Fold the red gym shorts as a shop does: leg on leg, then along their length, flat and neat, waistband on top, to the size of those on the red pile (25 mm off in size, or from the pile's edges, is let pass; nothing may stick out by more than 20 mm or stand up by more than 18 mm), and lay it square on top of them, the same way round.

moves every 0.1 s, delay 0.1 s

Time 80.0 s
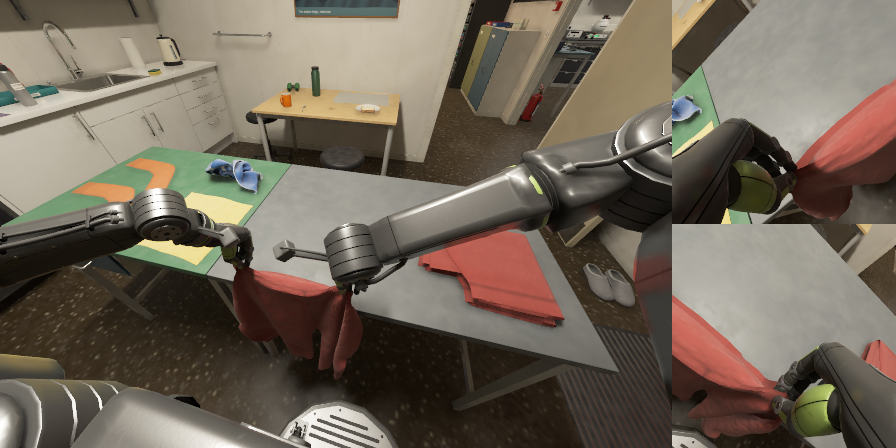C545 R505612305497598482516518597000t518547621i521560627m505553624r487550622l473552609e571526283 L443612322494598484465483408000t518453621i523441626m503448623r488450622l472448609e373556266 E515544

R504513509503500500500 L503512509502499499500
R506514515503500500500 L504514515503500499500
R506513519503500500500 L506513519503500499500
R507510522503501500500 L507510521
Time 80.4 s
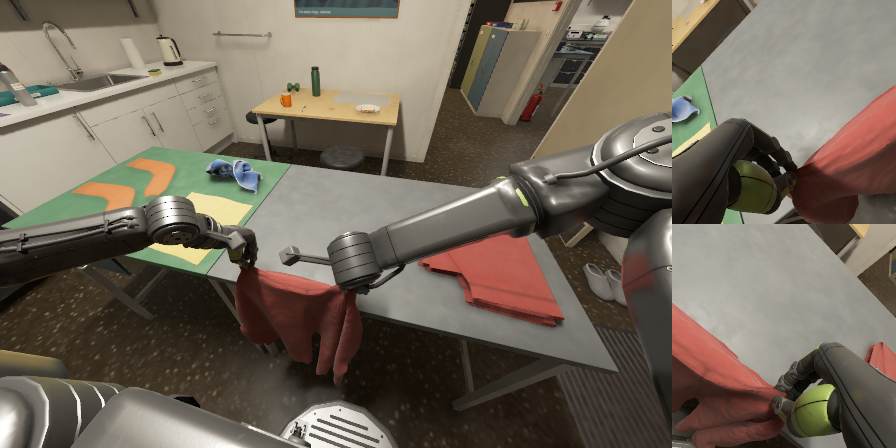C545 R506617309498599485516515598000t518547621i521560627m505553624r487550622l473552609e571530285 L444618327495599486466485407000t518453621i523441626m503448623r488450622l472448609e374556269 E515544

R507507523 L507506521502500500500
R508504523502500500500e501504501 L506504522503500499500e508496517
R508502523503500500500e504510502 L506502523503500499500
R507501524504500500500e507517503 L507500524503500499500
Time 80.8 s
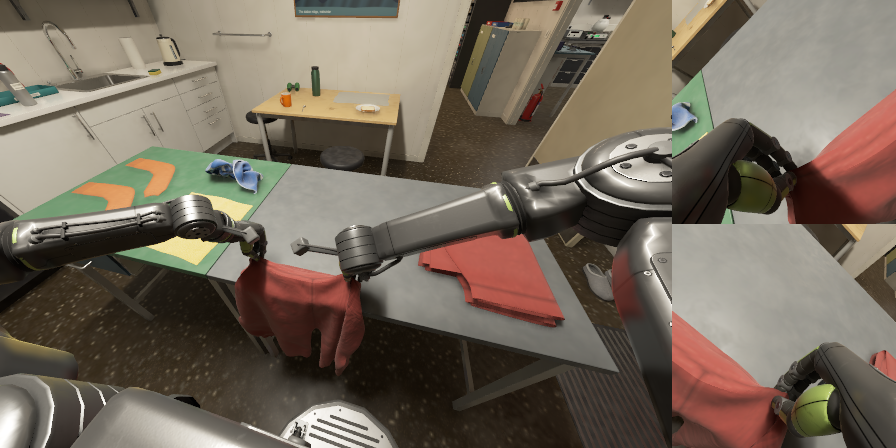C545 R509622320498599488517512598000t518547621i521560627m505553624r487550622l473552609e571533285 L447622337496599489465488407000t518453621i523442626m503448623r488450622l472448609e377555277 E515544

R507500524503500500500e505514502 L507501524
R508500524502500500500 L507500524503499499500
R507499524502500500500 L507499524
R507499524502500500500 L507498524503500500500
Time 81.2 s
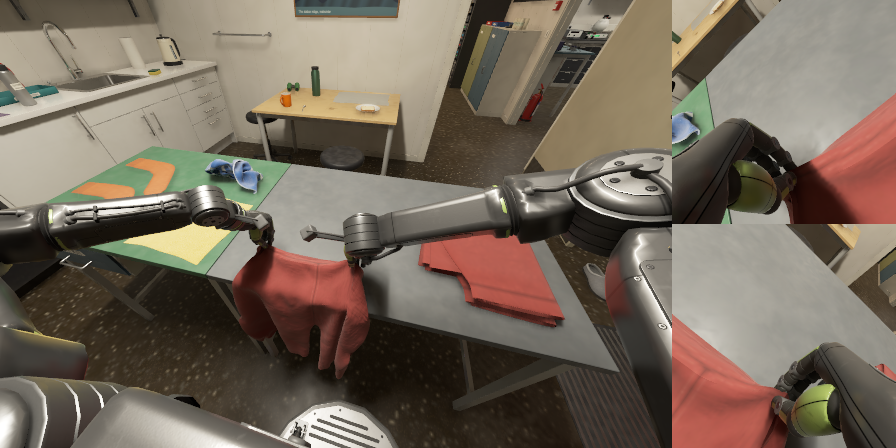C545 R512622331498600492516508598000t518547621i521560627m505553624r487550622l473552609e574538286 L450622348498600492466492406000t518453621i523442626m503449623r488450622l472448609e382554284 E515544

R507499524502500500500 L507499524
R508499524502500500500 L507499524502500499500
R507499524502500500500 L507499524502500499500
R507499524502500499500 L507499524502500500500
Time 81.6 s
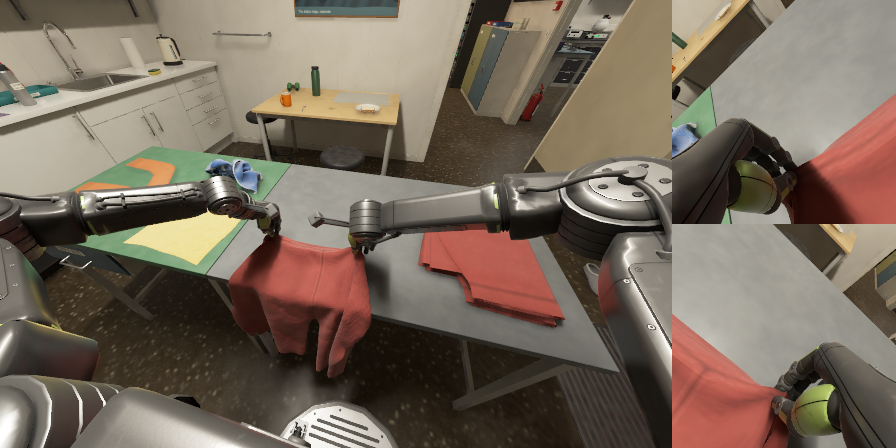C545 R515623342499600494516506598000t518547621i521560627m505553624r487550622l473552609e574541287 L453623359498600495466495406000t518453621i523442626m503449623r488450622l472448609e387554291 E515544

R507499524503500499500 L507499524502500500500e515498516
R508499524 L507499524e515497515
R508499524502500500500 L507498524502500499500e516497515
R507498523 L507499523e515502514
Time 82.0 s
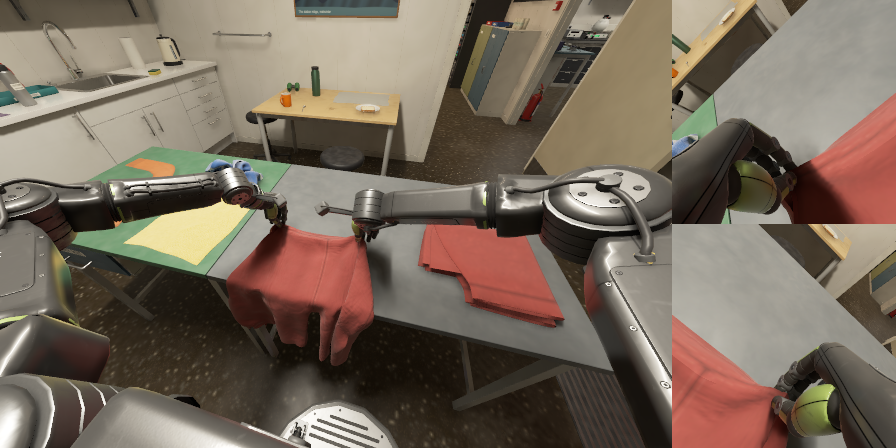C545 R518623353500600497516503599000t518547621i521560627m505553624r487550622l473552609e572544288 L456623370499600497466497406000t518453621i523442626m503449623r488450622l472448609e393554298 E515544

R507497524502500500500 L507498524502500500500e516501513
R507498524 L507499524502500500500e518502515
R507500523502500500500e492515503 L507498524e518504514
R507497524e494518502 L507498523502500499500e519503512
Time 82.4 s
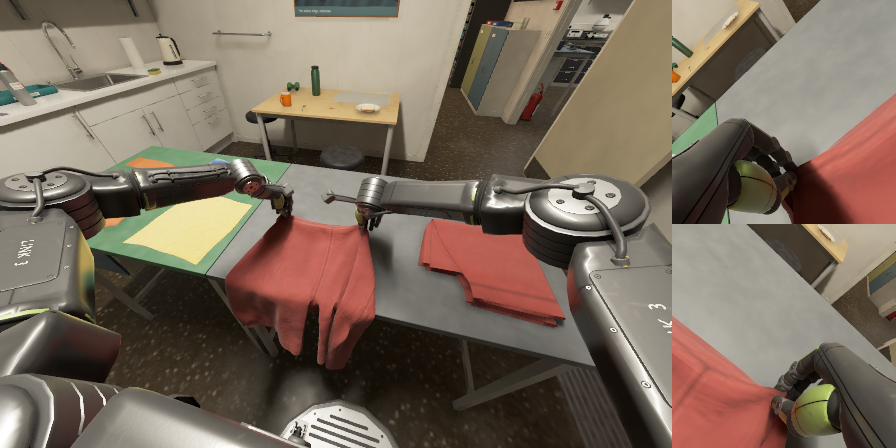C545 R521623364500600498516502599000t518547621i521560627m505553624r487550622l473552609e568547289 L459623381499600499465499406000t518453621i523442626m503449623r488450622l472448609e400554304 E515544

R505500516e492518503 L505500516
R504497510501501500500e495511501 L503497510
L502497504
R501499500
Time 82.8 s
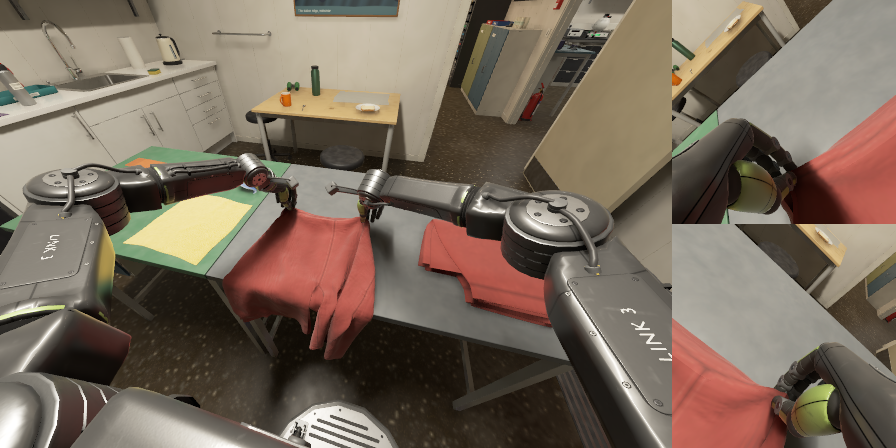C545 R523623372500600500517500599000t518547621i521560627m505553624r487550622l473552609e566554289 L461623389500600500465500406000t518453621i523442626m503449623r488450622l472448609e406554308 E515544

hold
hold
hold
hold
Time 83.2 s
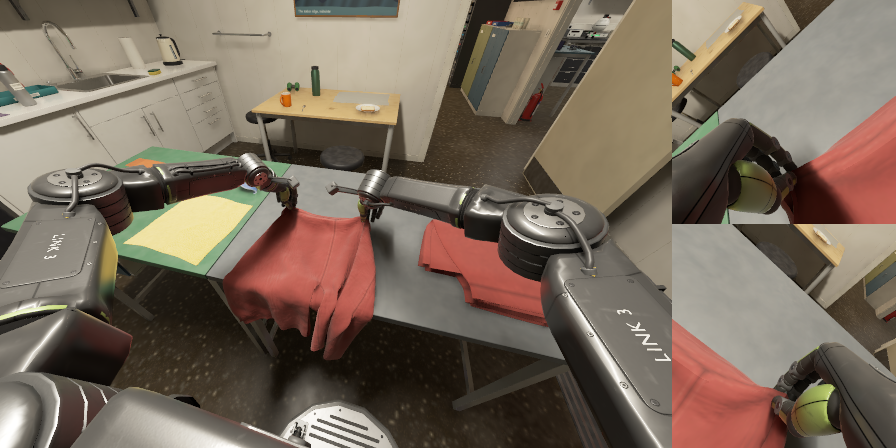C545 R523623373500600500517500599000t518547621i521560627m505553624r487550622l473552609e566554290 L461623390500600500465500406000t518453621i523442626m503449623r488450622l472448609e406555308 E515544

R502507500 L500507501
R503514502e498519500 L500514502e504505503
R502511502e498516499 L500510502e505507503
R502503500e499507499 L500502500
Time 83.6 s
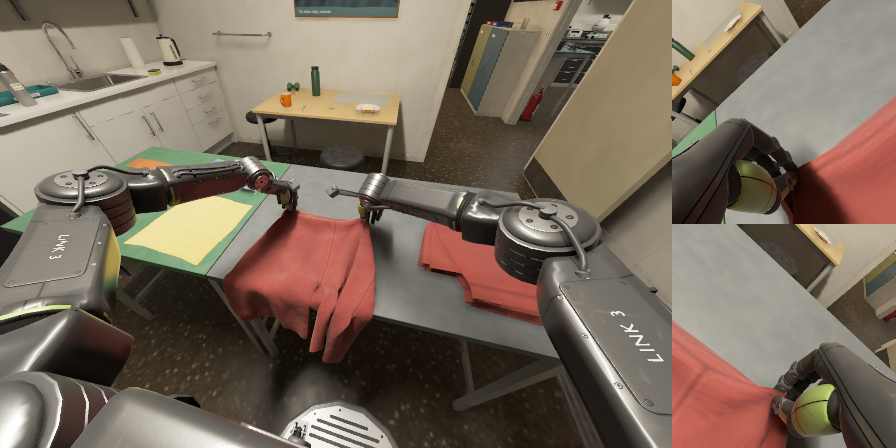C545 R524626373500600500517500599000t518547621i521560627m505553624r487550622l473552609e566557290 L461626390500600500465500406000t518453621i523442626m503449623r488450622l472448609e408555309 E515544

hold
hold
L501499499
hold
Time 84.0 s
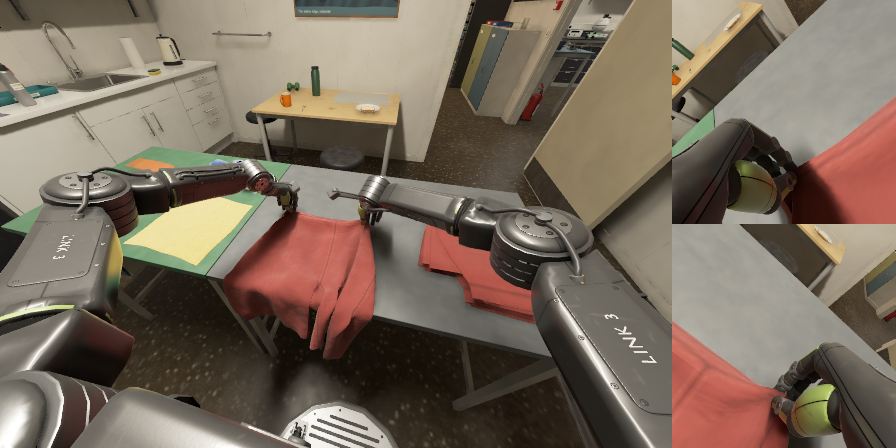C545 R524628373500600500517500599000t518547621i521560627m505553624r487550622l473552609e566559290 L461628391500600500465500406000t518453621i523442626m503449623r488450622l472448609e408556309 E515544

Rt503531480
Rt501522487i499480491m500497497r500505501l499504501
Rt498496499i500499497m499511500r500518501l498515502
Rt497471503i500515499m499523501r500527500l499524501
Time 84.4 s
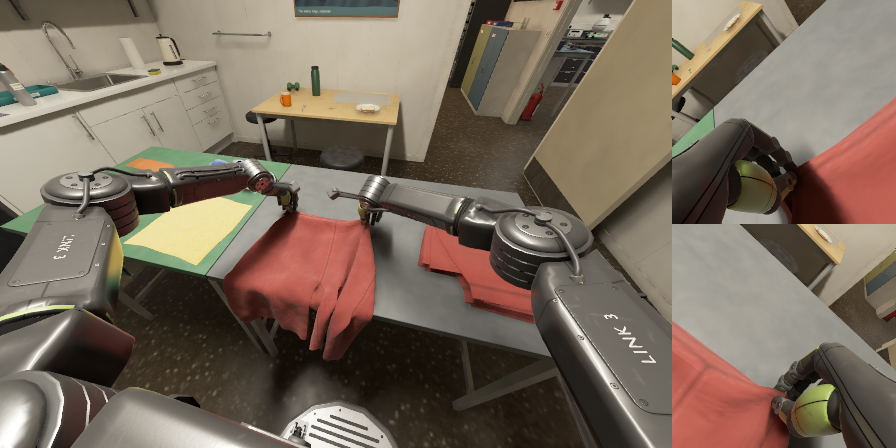C545 R524628373500600500517500599000t518547621i521561627m505554624r487551622l472553609e566559290 L461628391500600500465500406000t518453621i523442626m503449623r488450622l472448609e408556309 E515544

Rt497465504i499519499l501523499
Rt498469502i499518500m500517501r501511499
Rt499487500i500508500m500507500r500506499l501507499
Rt500497500i500501500
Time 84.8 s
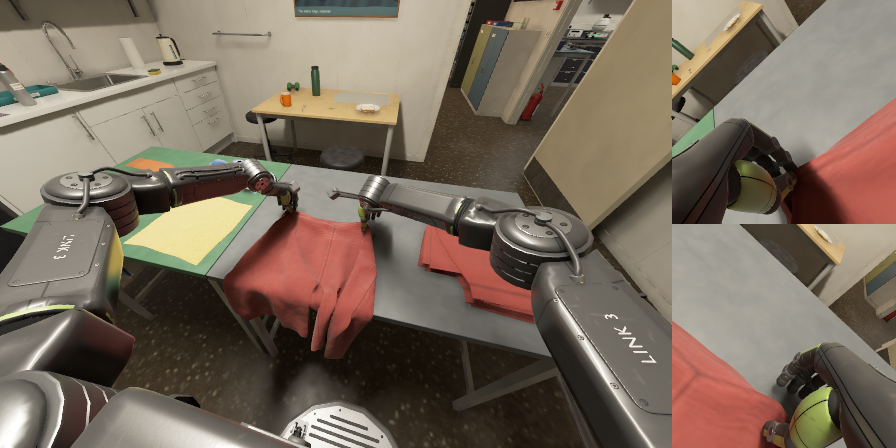C545 R524628373500600500517500599046t515517625i521578625m504576625r487576622l472579610e566559290 L461628391500600500465500406000t518453621i523442626m503449623r488450622l472448609e408556309 E515544

Rt500501500r500503500l500502500
hold
Rt500501500
hold
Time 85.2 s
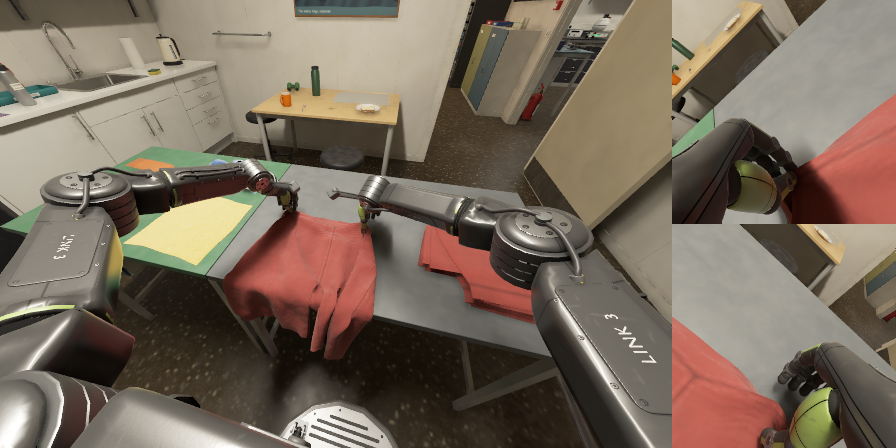C545 R524628373500600500517500599051t515514624i521579625m504579625r487580622l472582610e566559290 L461628391500600500465500406000t518453621i523442626m503449623r488450622l472448609e408556309 E515544

hold
R501491498e502500499
R502481498e505499499
R504471498e507491499
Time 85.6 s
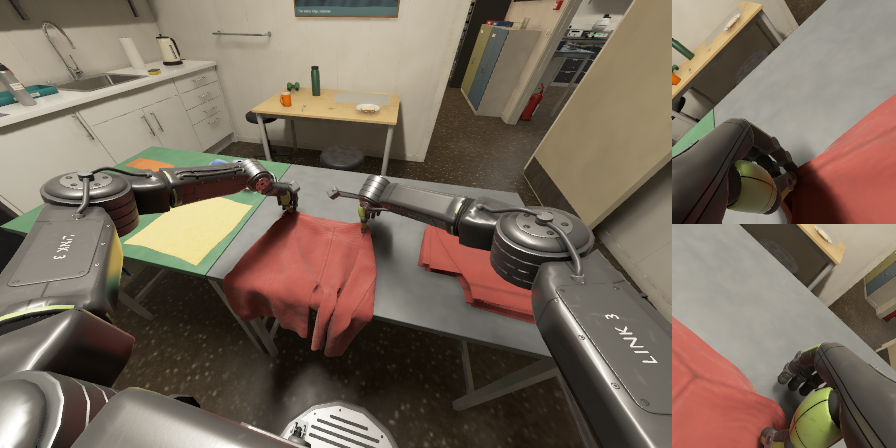C545 R524626373500600500517500599050t515514624i521579625m504579625r487580622l472582609e566559289 L461628391500600500465500406000t518453621i523442626m503449623r488450622l472448609e408556309 E515544

R506465496e509483498
R512466489500501500500e517480496
R517471482500503500500e524481493
R521478476499503501500e529486491
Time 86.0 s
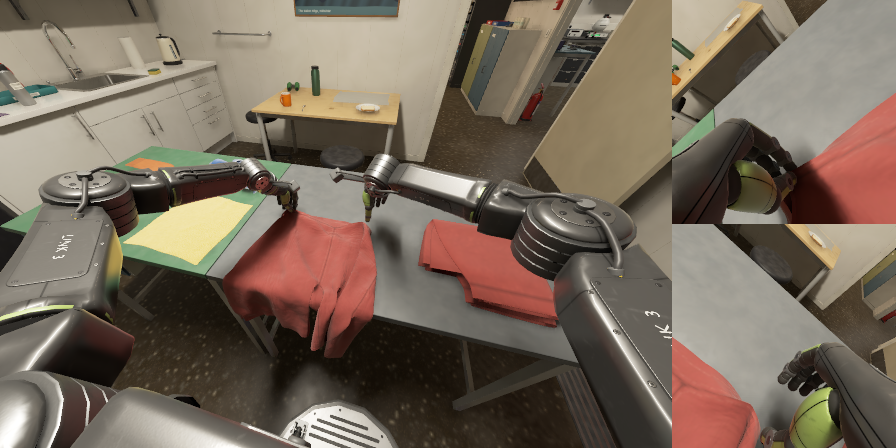C545 R527613371500600501518499598050t515514624i521579625m504579625r487580622l472582609e572552288 L461627391500600500465500406000t518453621i523442626m503449623r488450622l472448609e408556309 E515544

R522481473499503501500
R523482472500503500500
R523484471
R523485471499501500500
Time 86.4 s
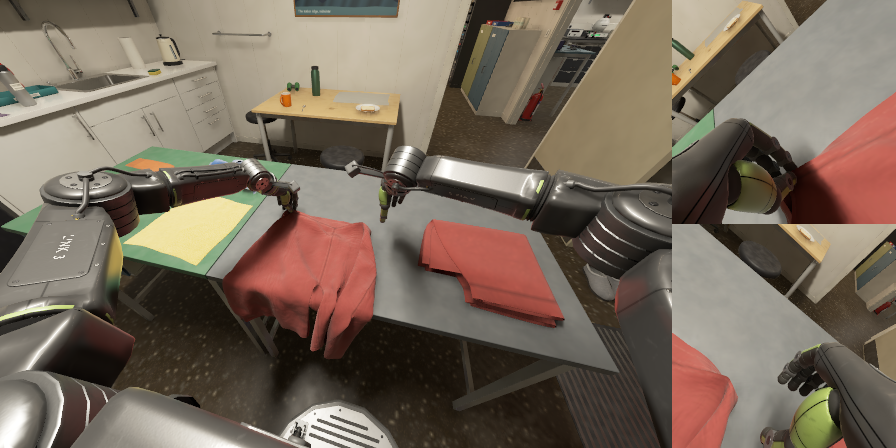C545 R536604361500600501522499597050t515514624i521579625m504579625r487580622l472582609e586546283 L461627391500600500465500406000t518453621i523442626m503449623r488450622l472448609e408556309 E515544

R523486471499502500500
R523485471499502500500
R522486472499502500500
R517489479
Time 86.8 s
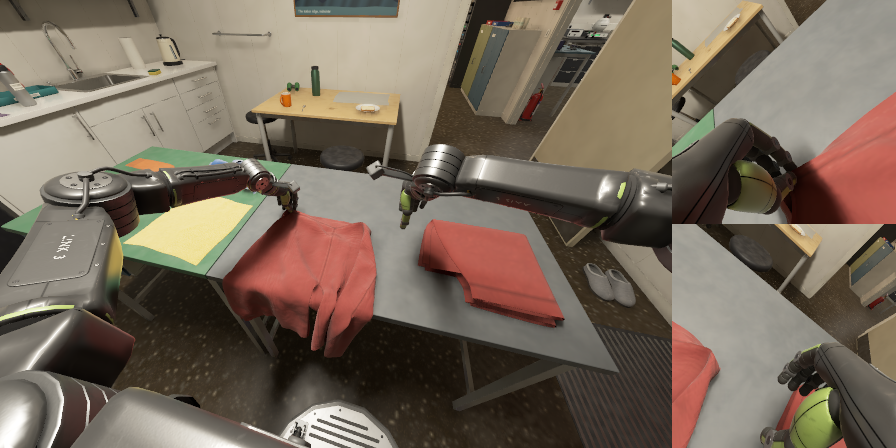C545 R546598348500600500525500597050t515514624i521579625m504579625r487580622l472582609e599541274 L461627391500600500465500406000t518453621i523442626m503449623r488450622l472448609e408556309 E515544

R510493487
R505497494
R502499497
hold
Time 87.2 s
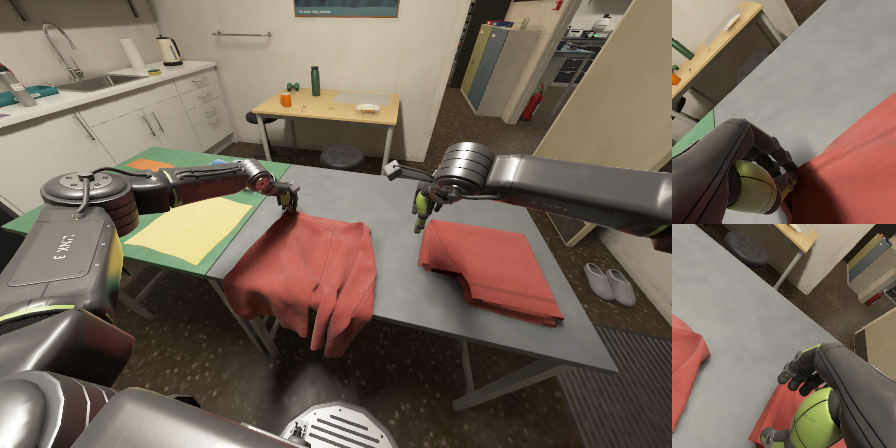C545 R550595342500600500526500597050t515514624i521579625m504579625r487580622l472582609e604539270 L461627391500600500465500406000t518453621i523442626m503449623r488450622l472448609e407556309 E515544

R500499499
hold
hold
R494503495500499500500r500499500
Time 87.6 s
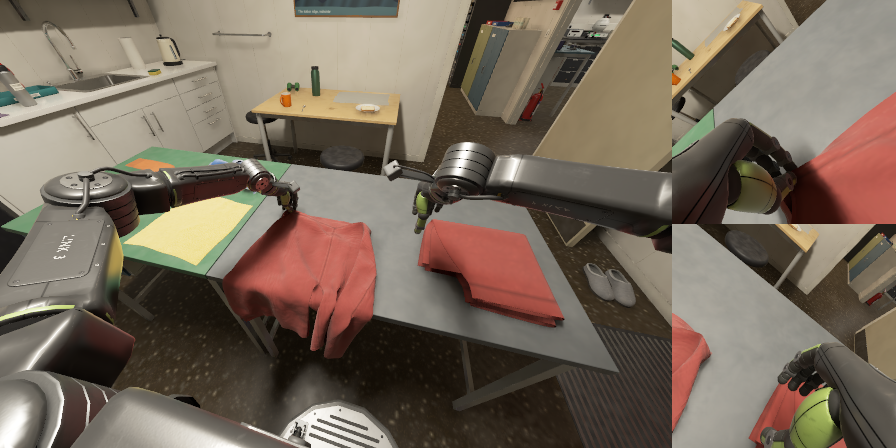C545 R550595342500600500526500597050t515514624i521579625m504579625r487580622l472582609e604539270 L461628391500600500465500406000t518453621i523442626m503449623r488450622l472448609e408556309 E515544

R486508491500498500500t500501500l500499500
R478514486500496500500t500506500i500497500m500499500
R473518483500495500500t500501500i500499500m500500501r500499500l500499500
R470521482500495500500t500505500i500497500m500498500l500499500
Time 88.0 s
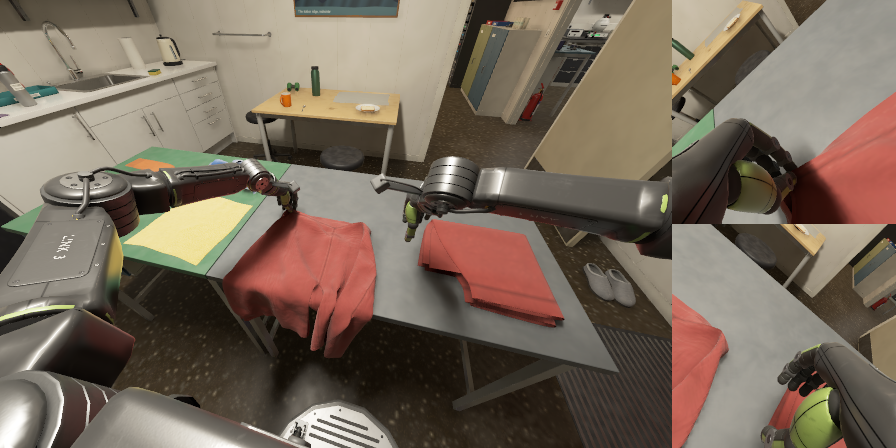C545 R543599338500600500522500598047t515517624i521578625m504579625r488579622l472581609e603540271 L461627391500600500465500406000t518453621i523442626m503449623r488450622l472448609e408556309 E515544

R471522482501494500500t500500499i500499500m500499500r500498500l500498500
R474524483500493500500t500499500m500498500
R477528485500492500500t500498500m500499500
R481532487500494500500
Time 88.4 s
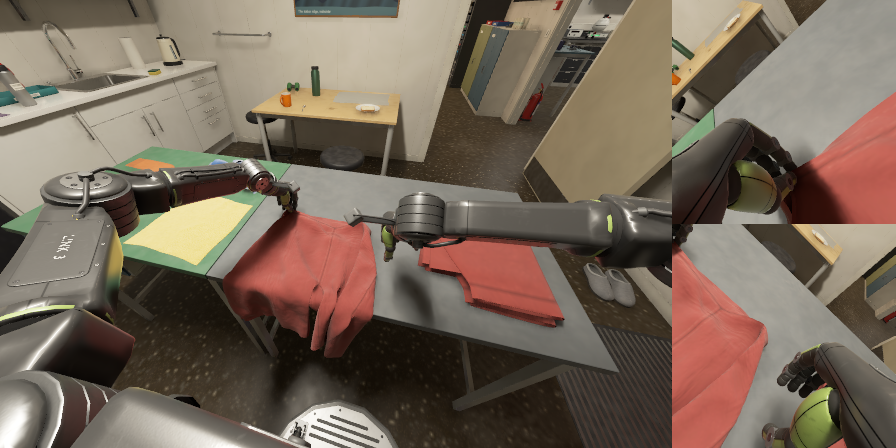C545 R530610331500600500512500599045t515517624i521577625m504578626r488578622l472579609e598545276 L461627391500600500465500406000t518453621i523442626m503449623r488450622l472448609e408556309 E515544

R486533489500496500500
R492526493
R496516496500499501500
R500507498
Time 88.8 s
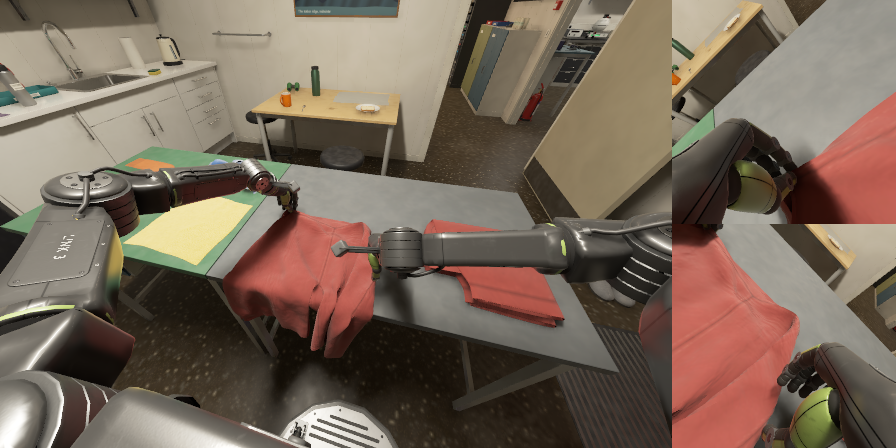C545 R525623327500600500507500600045t515517624i521577625m504577625r488577622l472579609e594553279 L461628391500600500465500406000t518453621i523442626m503449623r488450622l472448609e408556309 E515544

hold
R501499499
hold
R500500499
R498508498501501500500
R495515498501503500500
